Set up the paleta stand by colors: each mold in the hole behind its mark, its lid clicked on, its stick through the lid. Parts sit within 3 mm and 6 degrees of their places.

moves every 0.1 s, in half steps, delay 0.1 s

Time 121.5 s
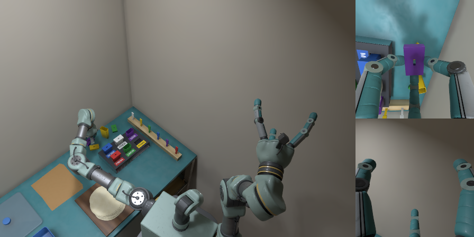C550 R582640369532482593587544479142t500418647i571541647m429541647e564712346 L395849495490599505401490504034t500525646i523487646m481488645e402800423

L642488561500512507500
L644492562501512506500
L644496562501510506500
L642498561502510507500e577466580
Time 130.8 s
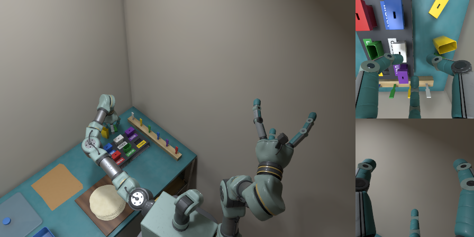C550 R581640369532482593587544479142t500418647i571541647m429541647e564712346 L418840506500600500402500522049t500533647i528484646m472484646e411793436

L472510481
L486508489
hold
hold
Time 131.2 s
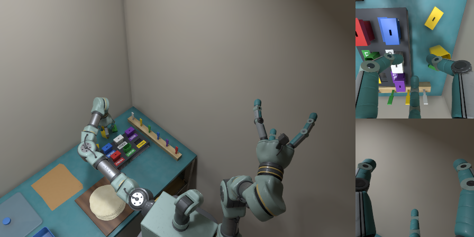C550 R582640368532482593587544479142t500418647i571541647m429541647e565712346 L413842503500600500402500522049t500532647i528484646m472484646e409795434

hold
hold
B501500501
B507498505
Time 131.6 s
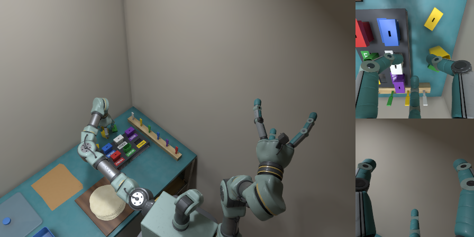C550 R582640369532482593587544479142t500418647i571541647m429541647e565712346 L413843503500600500402500522049t500532647i528484646m472484646e409795434

B519495512
B532492521
B544489529
B551488534
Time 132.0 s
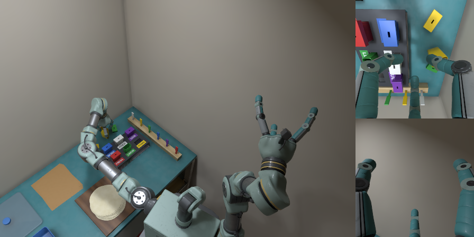C550 R587640378527482595588544484142t500418647i571541647m429541647e572712357 L412842504500600500401500517049t500532647i528484646m472484646e413795436

B554487535
B552488534
B545489530
B535492524
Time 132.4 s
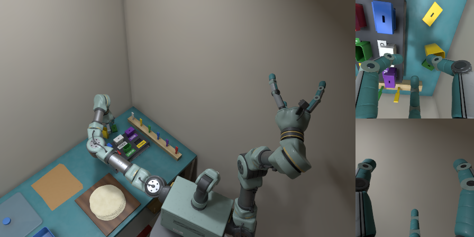C550 R600640404518483597589544492142t500418647i571541647m429541647e585712376 L413843511500600499400500507049t500532647i528484646m472484646e419795440

B522495515
hold
hold
hold
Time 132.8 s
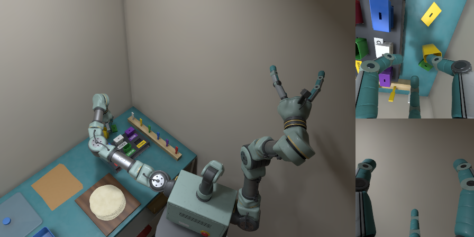C550 R601640408515482597590544494142t500418647i571541647m429541647e587712381 L411843511500600500400500505049t500532647i528484646m472484646e419795441

hold
hold
hold
hold
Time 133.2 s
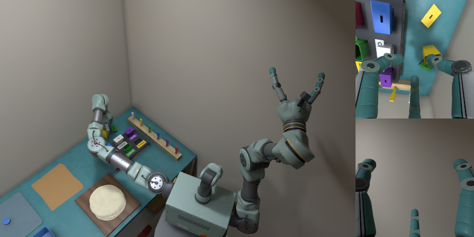C550 R601640408515482597590544494142t500418647i571541647m429541647e588712382 L411842511500600500400500505049t500532647i528484646m472484646e420795442

hold
hold
hold
hold
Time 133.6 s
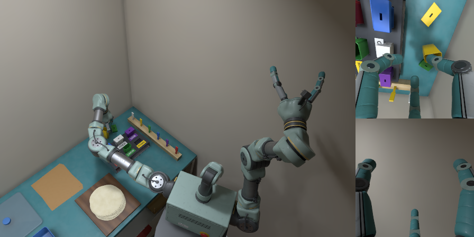C550 R601640408515482597590544494142t500418647i571541647m429541647e588712382 L411843511500600500400500505049t500532647i528484646m472484646e420795442

hold
hold
L500496503500494500500
L495496506502484501500
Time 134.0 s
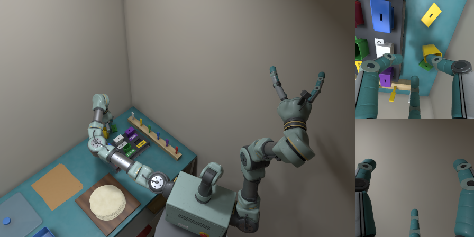C550 R601640408515482597590544494142t500418647i571541647m429541647e588712382 L411843511500600500400500504049t500532647i528484646m472484646e420795442

L490496513502472501500
L487496520503462502500
L485498529503450502500
L482502537506442502500
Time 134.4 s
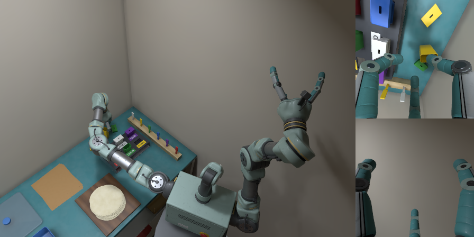C550 R601640407515482597590544494142t500418647i571541647m429541647e588712382 L410843513499600501400499490049t500532647i528484646m472484646e421794444

L482514537506436502500
L482528534506436502500
L486542525504442501500
R500498493 L489548517504450501500
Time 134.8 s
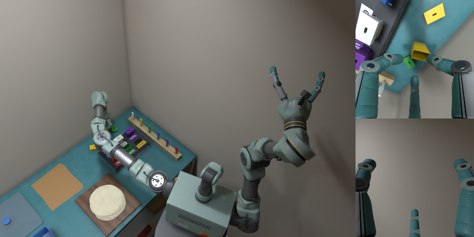C550 R601640408515482597590544494142t500418647i571541647m429541647e588712382 L406846520498600503411499454049t500532647i528484646m472484646e426793450

L494544508504462501500
L498534503504474501500
L501520498
hold
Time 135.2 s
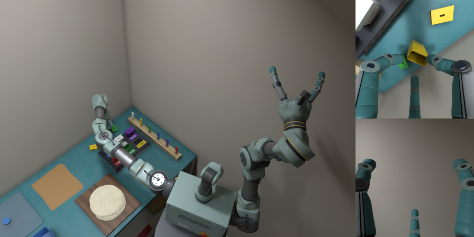C550 R601640408515482597590544494142t500418647i571541647m429541647e588712382 L405853522497600504420500439049t500532647i528484646m472484646e426796451

L502500497500498500500
hold
hold
hold
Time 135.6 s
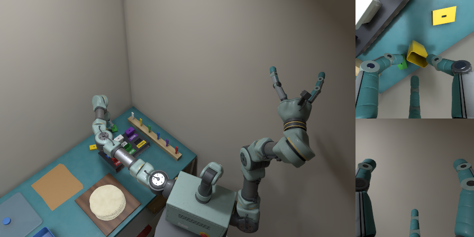C550 R601640408515482597590544494142t500418647i571541647m429541647e588712382 L405854522497600504421500439049t500532647i528484646m472484646e426796451

L501508496
L501520496
L501534496
L501542496
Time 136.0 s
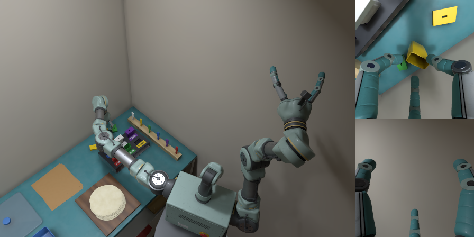C550 R601640408515482597590544494142t500418647i571541647m429541647e588712382 L405856522497600504421500439049t500532647i528484646m472484646e426796451

L501542496
L501538496t500496500i497502500m503502500
L501528496t500495500i496502500m504502500
L502518497t500495500i496502500m504502500
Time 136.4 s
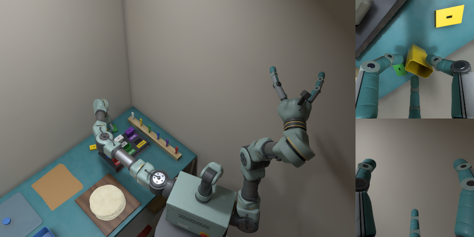C550 R601640408515482597590544494142t500418647i571541647m429541647e588712382 L405863522497600504421500439046t500530647i527484646m473485646e426799451

L502508497t500495500i496502500m504502500
Lt500495500i496502500m504502500
Lt500495500i496502500m504502500
Lt500495500i496502500m504502500
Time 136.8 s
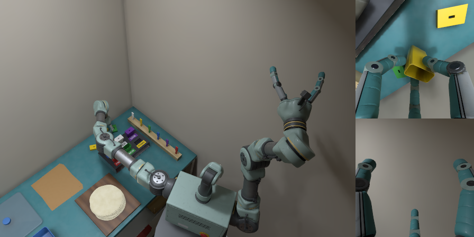C550 R601640408515482597590544494142t500418647i571541647m429541647e588712382 L405865522497600504421500439033t500523647i522487646m478487647e426799451

Lt500499500i496502500m501501500
Lt500501500i496503500m499500500
Lt500496498i497502498m504503498
Lt500490496i493504496m511506495
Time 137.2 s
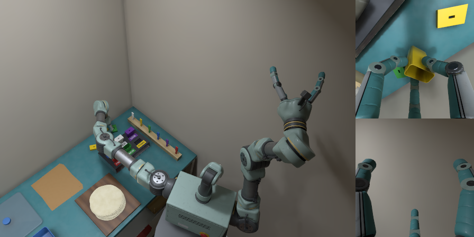C550 R601640408515482597590544494142t500418647i571541647m429541647e588712382 L405865522497600504421500439031t500523647i519489647m478487647e426799451

L501490496t500489496i491505495m512507495
L501476496t500491497
L504456495500506500500m510508495
L505434496500516497500i491505496m511508495
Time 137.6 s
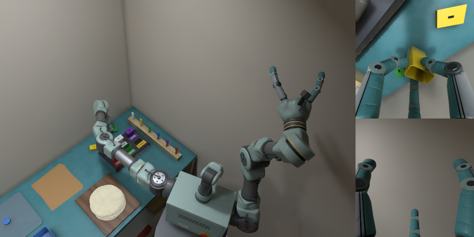C550 R601640408515482597590544494142t500418647i571541647m429541647e588712382 L405863521497600504421500439027t500521646i518490645m480487646e426799451

L510414493498530496500
L517396491498544493500t500491496m511509495
L531390486497558490500
L547390481499568489500t500490496i490505496m512509495
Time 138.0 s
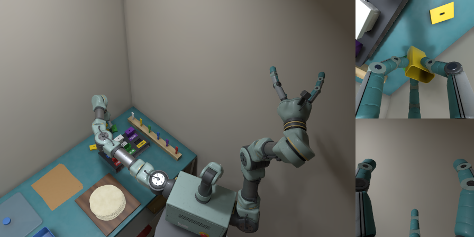C550 R601640408515482597590544494142t500418647i571541647m429541647e588712382 L407851521500600503412502452027t500521646i517490645m480488646e426796451

L561402476500576487500t500489496i489506495m513510494
L571418474501580486500t500488495i488507494m515510493
L576438470502580484500
L580454468505580484500
